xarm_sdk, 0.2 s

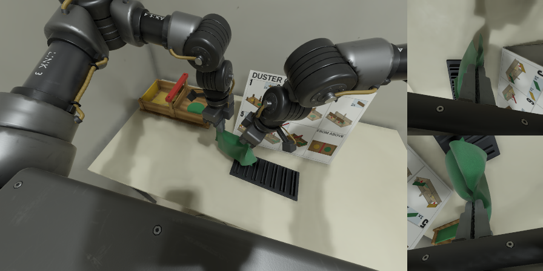R 426 -42 172, 16 21 -96, -92 39 -7, 2. L 457 44 169, 2 -17 -99, 93 -35 8, 3. Head 15 55. Camera 121 19 593, 56 15 -82, 26 -97 0
right.set_servo_cartesian([425.6, -42.0, 172.5, -176.1, 15.0, -112.3])
right.set_gripper_position(17)
left.set_servo_cartesian([456.8, 43.5, 169.0, 175.6, 8.8, 68.9])
left.set_gripper_position(20)
head.move(14.8, 54.9)

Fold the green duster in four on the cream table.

right.set_servo_cartesian([427.4, -6.9, 172.7, -176.1, 15.0, -107.4])
right.set_gripper_position(0)
left.set_servo_cartesian([451.4, 81.0, 169.1, 175.6, 8.7, 73.7])
left.set_gripper_position(32)
